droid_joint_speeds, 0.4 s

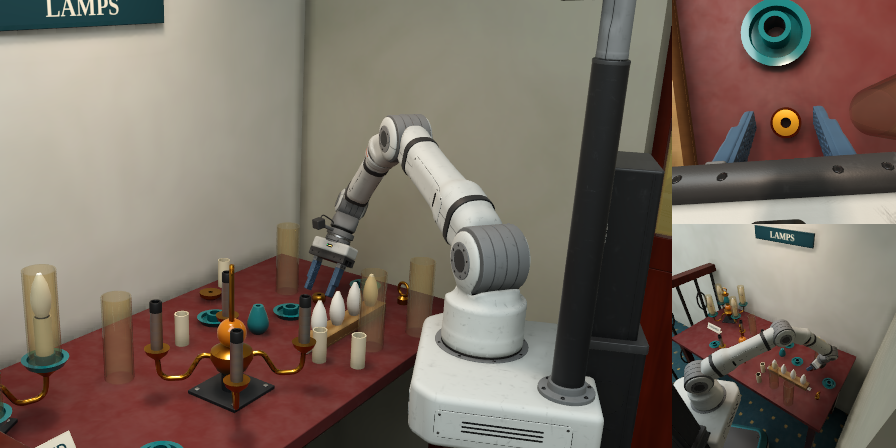R joints 60 65 69 28 65 44, 452 -484 37, 25 44 -86, 87 -50 0, 58. Torso joints 516. Camera 92 1384 809, 16 -94 -30, -98 -18 4

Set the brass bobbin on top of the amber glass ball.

[0.00, 0.07, -0.03, 0.01, -0.04, -0.02, 0.47, 0.000]
